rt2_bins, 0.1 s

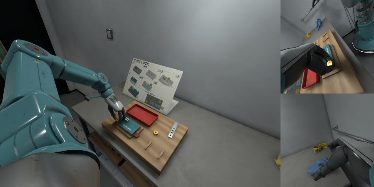R 425 -269 227, 36 77 -53, 92 -38 6, 96, tips 15 -12 123, 21 106 124, 4 106 125. L 298 531 88, 0 0 -100, -44 90 0, 17, tips 15 -32 124, 24 -64 125, 6 -63 124. Base. Head 55 34. Camera 124 73 569, 48 68 -55, 82 -58 0

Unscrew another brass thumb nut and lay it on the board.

0 128 128 128 128 128 128 0 128 128 128 128 128 128 128 128 128 128 128 128 128 128 109 207 128 131 128 128 127 128 128 127 128 128 128 128 128 128
